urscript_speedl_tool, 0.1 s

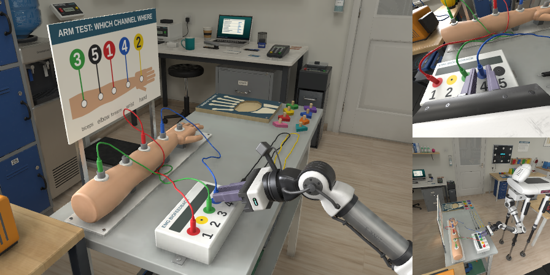R 35 468 693, -83 40 38, 41 -1 91, 21. Base. Camera 540, 0 42 91, 100 0 0

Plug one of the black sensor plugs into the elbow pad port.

speedl(in_tool([0.029, -0.001, -0.082, -0.30, -0.32, 0.18]), a=5)
rq_move(206)
set_base([0.000, 0.000, 0.00])
